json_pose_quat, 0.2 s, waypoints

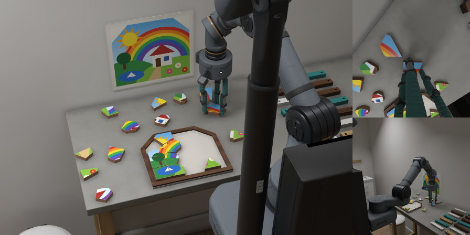R 605 16 806, 0 0 -100, -2 -100 0, 49. Base. Camera -728 488 1947, 74 -19 -64, -27 -96 -2
{"arm": {"position": [0.605, 0.016, 0.806], "rotation": [0.001, 1.000, -0.010, 0.002], "gripper": 0.049}, "base": [0.000, 0.000, 0.000]}

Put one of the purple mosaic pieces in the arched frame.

{"arm": {"position": [0.604, 0.017, 0.824], "rotation": [0.001, 1.000, -0.006, 0.002], "gripper": 0.040}}
